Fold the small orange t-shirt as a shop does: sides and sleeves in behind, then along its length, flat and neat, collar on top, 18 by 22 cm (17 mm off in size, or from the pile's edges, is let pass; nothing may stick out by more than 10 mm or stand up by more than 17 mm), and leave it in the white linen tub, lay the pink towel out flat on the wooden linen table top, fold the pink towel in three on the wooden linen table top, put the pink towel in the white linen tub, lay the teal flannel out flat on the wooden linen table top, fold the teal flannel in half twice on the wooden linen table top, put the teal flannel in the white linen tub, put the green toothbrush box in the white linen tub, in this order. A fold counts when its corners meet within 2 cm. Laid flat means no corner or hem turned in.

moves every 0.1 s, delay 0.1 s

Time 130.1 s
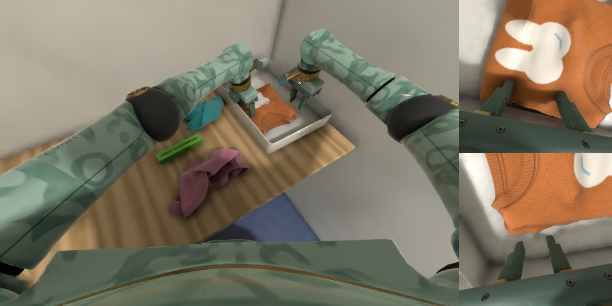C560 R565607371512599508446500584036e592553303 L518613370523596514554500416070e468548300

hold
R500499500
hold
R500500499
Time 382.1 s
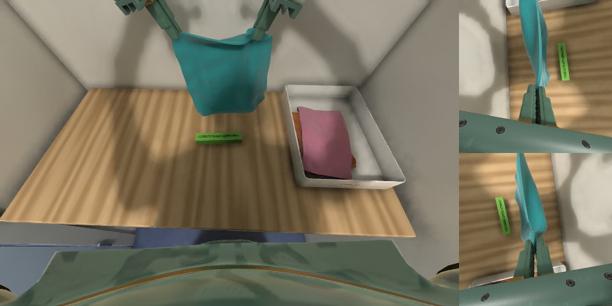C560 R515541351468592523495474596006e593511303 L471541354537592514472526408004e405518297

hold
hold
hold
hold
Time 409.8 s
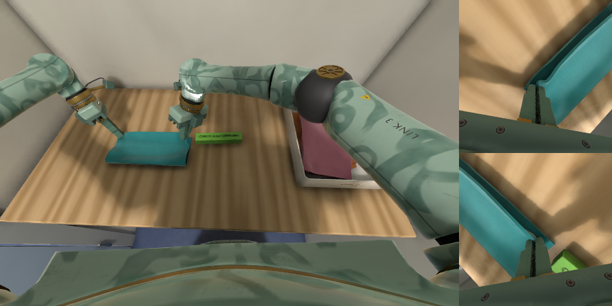C560 R461611332465592481559537571004e542544308 L406610335533592478554462425004e382548276

R503502501501501498510 L500502501502499502509
R503501502505502494500 L498501502506498505500
R503499503508502491515e492484500 L497499503509498508508
R503498503508502490500 L497498503509498509500
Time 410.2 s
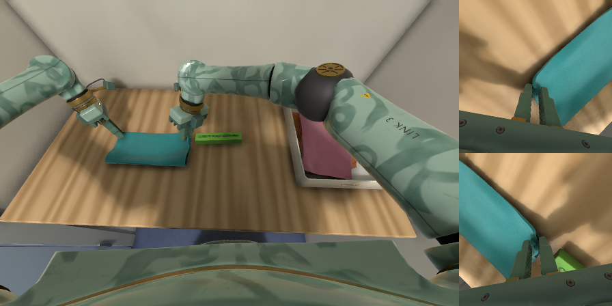C560 R462612332470594486563531572022e542543308 L406611335528594484558469424021e380548274

R504498503508503490506 L498498503509497508507
R503498502508503491500 L498498503509497508500
R502495501507502493500 L498496502507498507500
R501492500 L499493500
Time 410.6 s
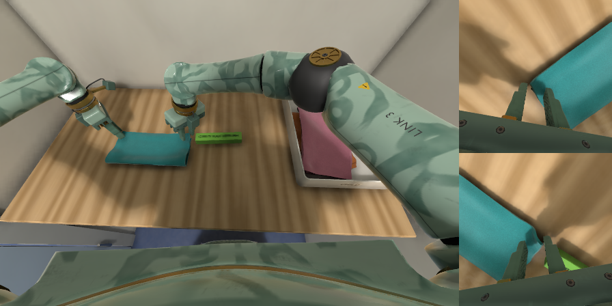C560 R463611334483599498568513572027e537537307 L405611337516599497563487424028e377547270

R501490500 L500491500
R500489500 L501490500
R500490499 L501490499
R501490499 L500490499
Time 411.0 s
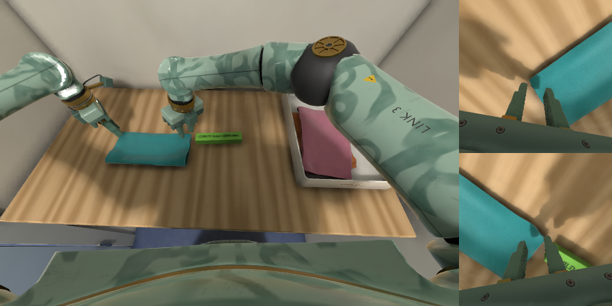C560 R464607334485599500569511572027e537533307 L405607337515599499564489424028e376545269

R501491500 L500492500
L500496500
hold
hold
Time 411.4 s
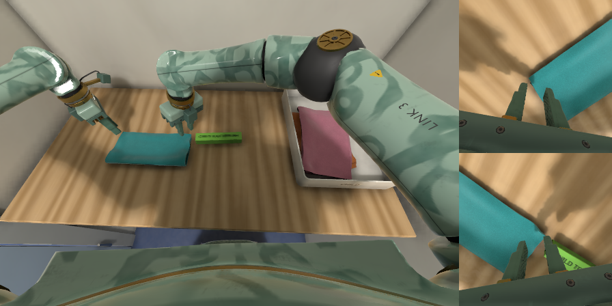C560 R464604334485599500569511572027e537531308 L405605337515599499564489424028e376544269

R498500497 L502499496500497501500
R496500494501498499500 L504499493501494501504
R496500492 L504499492501493501500
R496499492502497500496 L505500491501493501500
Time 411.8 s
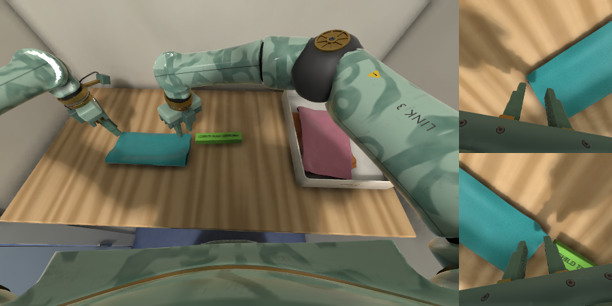C560 R463605332486599500568510573027e537531307 L406605335514599500568491428032e375544267

R495499492502497500500 L506500490500491501500
R494500491502497500500 L506500489500490501505
R493500490502496500500 L507500488501488501500
R493500489502495500495 L507500487501487502504
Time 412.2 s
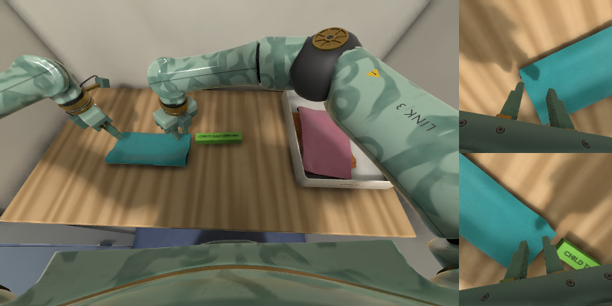C560 R460605329486599503564507576023e536531307 L408605331512599503578492438037e373543264

R493500488503494500500 L507500487501485502500
R493501489503494500500 L506500487501484502504
R493501489503495500500 L507501487501484502500
R494501490503495500500e494496498 L506501488501483502500
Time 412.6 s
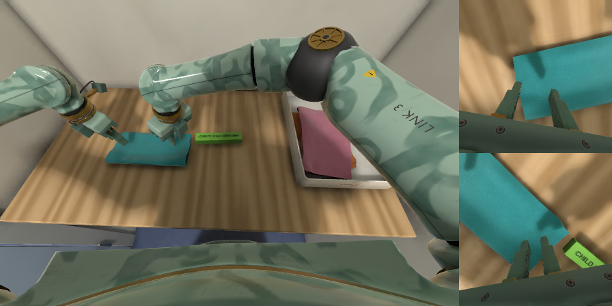C560 R457605324485599505558504582018e534530306 L411605326508599507590496457045e371542260

R495501491503494500500 L505501489501483502500
R496502492503494500495 L504501490501485502505
R497504494502496500500 L503503492501489502500
R498505495501498500500 L502504494500494501500
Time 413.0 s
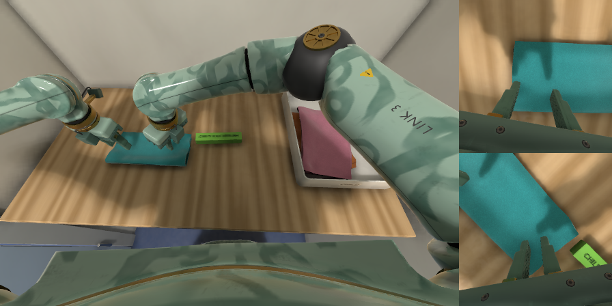C560 R455606321485598508551501586013e532529306 L413606321503599510598500479050e370541258

R498506496 L502506495
R498507496 L502507496
R499508497 L501508497
R500508498 L501508497
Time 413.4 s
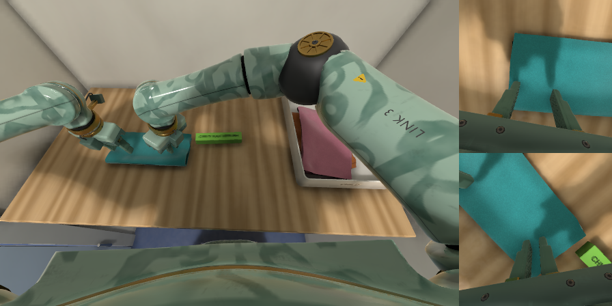C560 R454609319485598509550500587013e531531305 L414609320502599510598500483050e370542257

R500507498 L501507498
R500505498 L501505498
R500503498 L500503497
R500501497 L500501496
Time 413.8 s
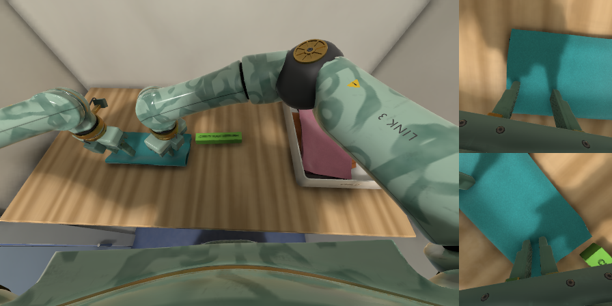C560 R454612318485598509550500587013e530533305 L414612319502599510598500482050e370543257

R500500495 L500500495
R500499494 L500499494
R500499494 L500499494
R500499494 L500500494
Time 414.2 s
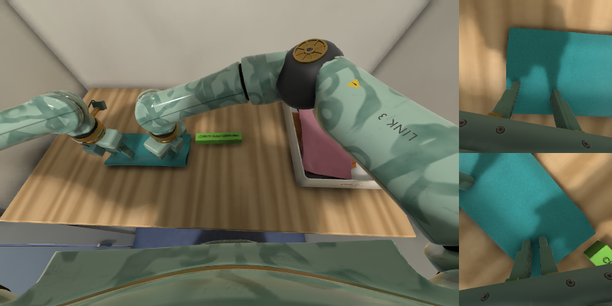C560 R454612316485598509550500587013e530533305 L414612317502599510598500482050e369543256

R500500494 L500500495
R500500496 L500500496
hold
hold
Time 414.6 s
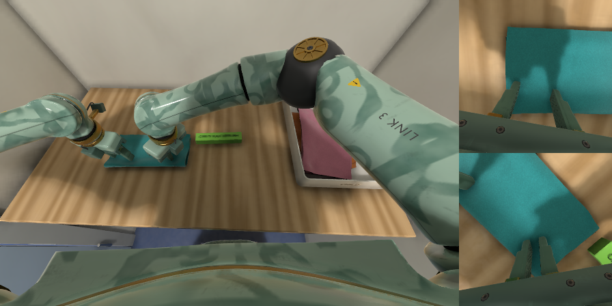C560 R454613315485598509550500587013e530532305 L414612315502599510598500482050e369542254

L500499499
hold
R500499499
R502495499 L501497500
R503491500 L500494501
R505489500 L500491502
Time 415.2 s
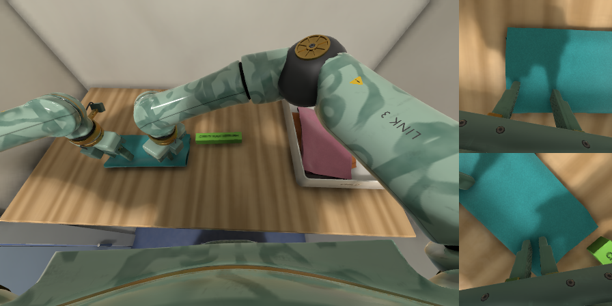C560 R455611314485598509550500587013e531532305 L414611315502599510598500482050e369542254

R505489500 L499491503
R506488501 L499491504
R508487501 L498491505500499500500
R511486500 L497494506500498498500
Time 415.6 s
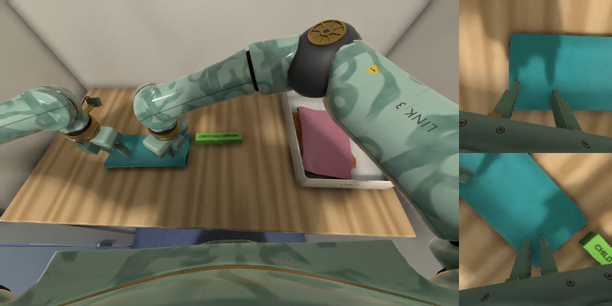C560 R457606315485598509550500587013e533528306 L413608317502599510598500483050e369541255

R513487500500500500505 L496497506500496497500
R515489501501502500500 L495499507500494496500
R517490502501505501510e516484503 L494499508500494495500
R521490501501506502500 L493500509500494495500
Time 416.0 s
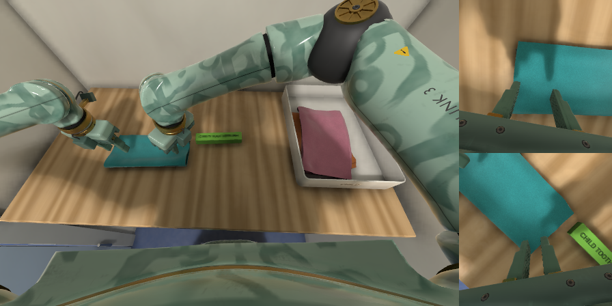C560 R463601315484598510552499585025e539523308 L411607320506599510599495489050e368541255

R525490501502507502506 L493500508500494496500
R529491502502507502500 L494500507500495497500
R531491502502507502507 L495500506500496497494
R534492501502506502500 L496500505500497497500
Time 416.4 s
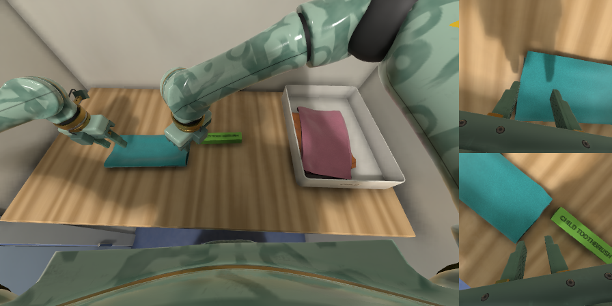C560 R474598317482597515561499580038e549516310 L408607323511599510599489497050e368541254

R536493500502506502505 L496500504500498498500
R537494500501506502500
R536495501501506502505 L499499501500499500500
R535496501501506502500 L500499500
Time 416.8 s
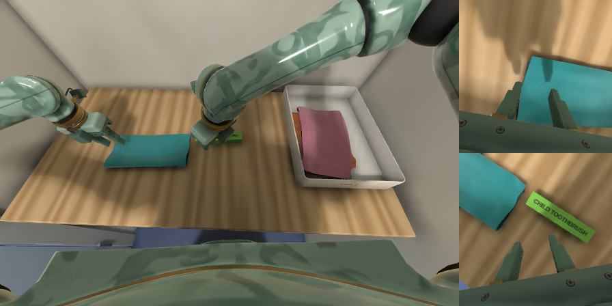C560 R489595317480596519568499574048e564511310 L407607325514599510599486500044e368541255

R534497500501505501503
R531498500501505501500
R528498500501504501500
R526498500501503500500
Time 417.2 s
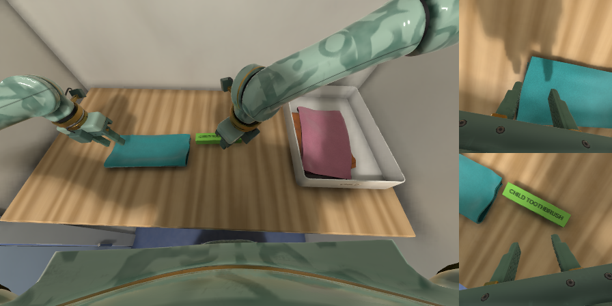C560 R503593318479595522573500568051e579509307 L407607325514599511599486500044e368541255

R524499500501503500505
R521499500501503501500
R518500500
R511500500500501500500
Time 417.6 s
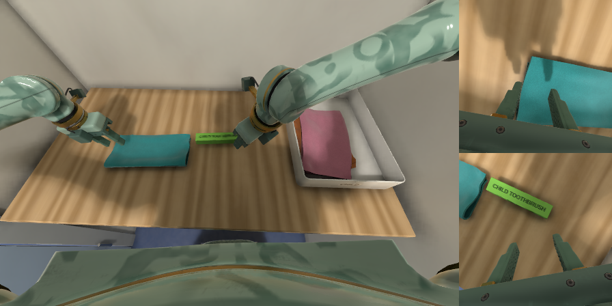C560 R513593318479595525576500565056e589509304 L407607325514599511599486500044e368541255

R504500499500501500500
hold
hold
R500499500 L500501500
L499504500
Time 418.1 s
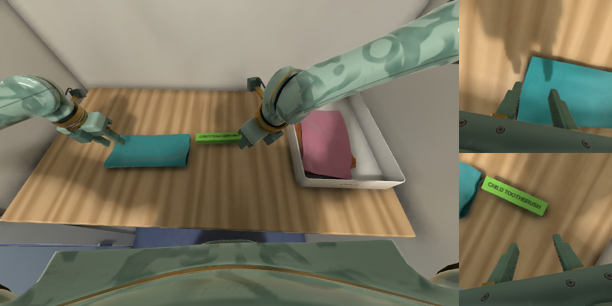C560 R515593318479595525577500564056e592510303 L407607325513599511599486500044e368541255

L498506499
L498507499
L498508500
L498509500
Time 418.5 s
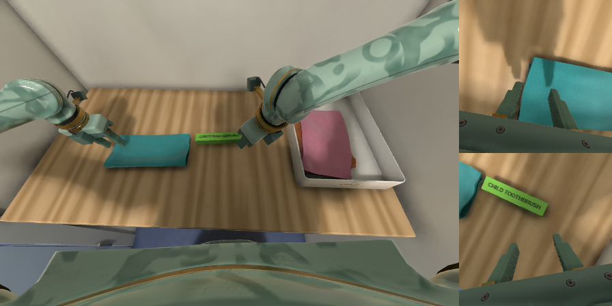C560 R515593318479595525577500564056e592509303 L406610325514599511599486500044e369542255

L498508499
L498507499
L499506500e500498501
L499504500500500499500
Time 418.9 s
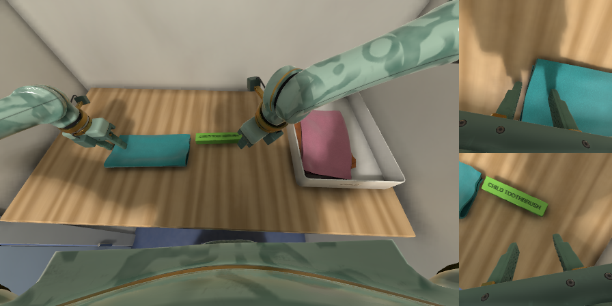C560 R515593318479595525577500564056e592509303 L405613325514599510599486500044e369543255

L499503500
hold
hold
L501503500500500498496
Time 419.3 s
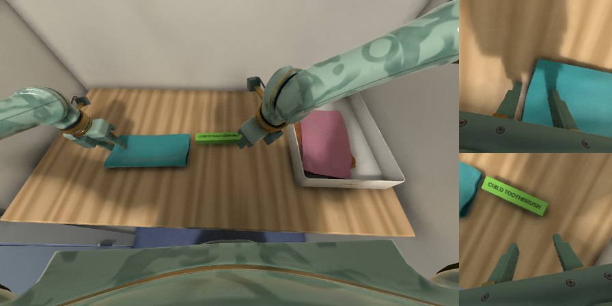C560 R515593318479595525577500564056e592509303 L405614325514598510599486501044e369542255

L502503500500500495491
L504503500500500494500
L505503500500500495493
L506503500500501496500
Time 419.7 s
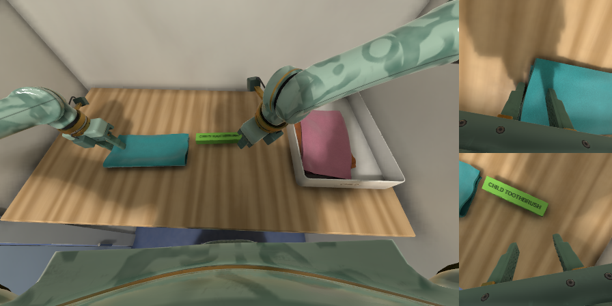C560 R515593318479595525577500564056e592510303 L405614325519598510598481501028e369542255

L506503500500501495494
L507503500500500494500
L506502501501500494495
L507503500500500493500
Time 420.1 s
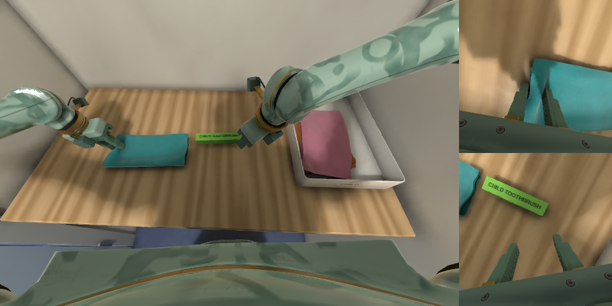C560 R515593318479595525577500564056e592510303 L407614325524596510597475500019e368542254

L506503501500500492500
L506503500500500494500
hold
hold
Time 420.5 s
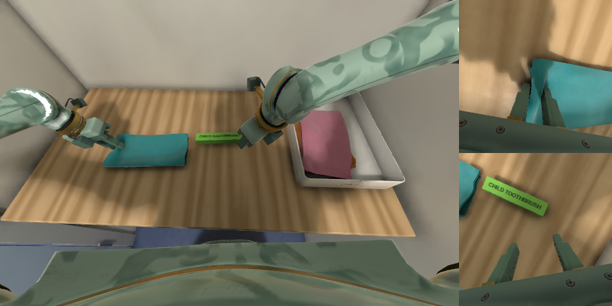C560 R515593318479595525577500564056e592509303 L407614325531595510595469500020e368543253

L507503500500500495493
L509502500500500492490
hold
L504502501501500497494
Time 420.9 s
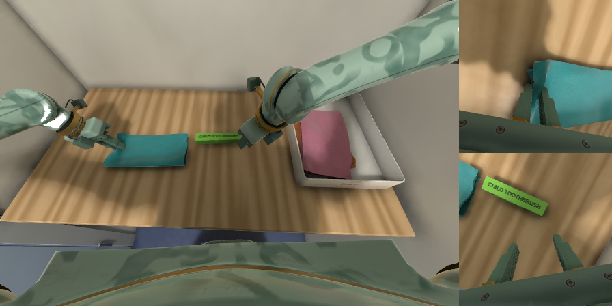C560 R515593318479595525577500564056e592509303 L408614325536593510593464500013e368543253

L503502501501500498494
L502501500500500499495
L501502500500500500495
L501501500500500500495
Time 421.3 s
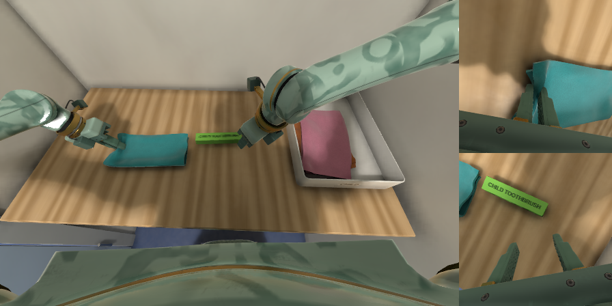C560 R515593318479595525577500564056e592509303 L409614325537592510593463500009e368543253

hold
hold
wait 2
L502499500500500502500
L504496500500500503500
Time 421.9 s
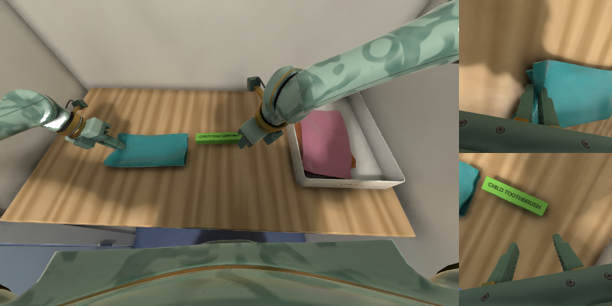C560 R515593318479595525577500564056e592509303 L409614325537592510593463500009e368543253

L506492500500500504500
L506490500501499505500
L507488500500499506500
L508488500500500506500
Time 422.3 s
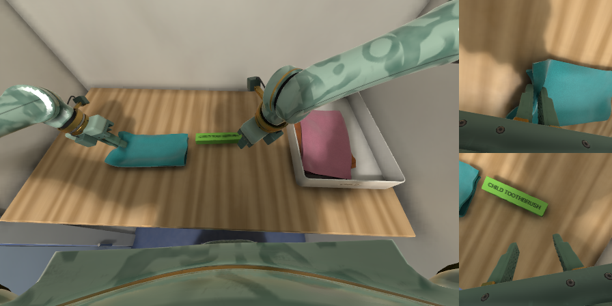C560 R515593318479595525577500564056e592509303 L411611325531594511595469501009e368542253

L511486500500500507500
L513485500499500508500
L514484500499500509500
L515484500499499510500
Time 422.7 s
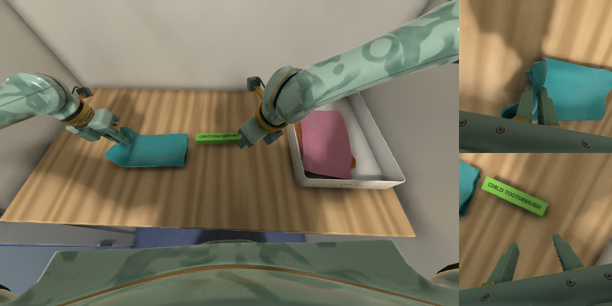C560 R515593318479595525577500564056e592509303 L416604325521597510598479501009e369541257

L516484500500499510500
L516485500500500510500
L516486500500500509500
L515487500500499508500
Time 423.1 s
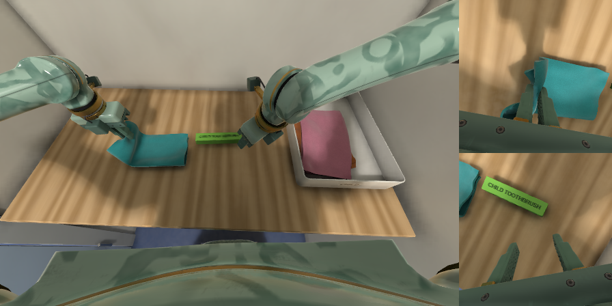C560 R515593318479595525577500564056e592509303 L423598325506599510600494502009e372540264

L515489499500499508500
L514490499500500507500
L512492500500500506500
L509493500500500505500
